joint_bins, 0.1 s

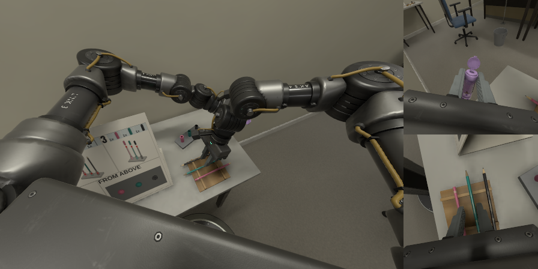R joints 96 3 -98 108 -61 12 -113, 368 65 73, -25 28 -93, 76 65 -1, 24. L joints 93 25 -112 97 -7 17 -122, 547 -52 137, 0 -89 -45, -92 18 -36, 23. Torso joints 609. Base. Head 14 52. Camera 124 18 548, 60 15 -78, 25 -97 0

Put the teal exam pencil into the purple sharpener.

128 128 128 128 128 128 128 55 128 128 128 128 128 128 128 0 128 128 128 128 128 128
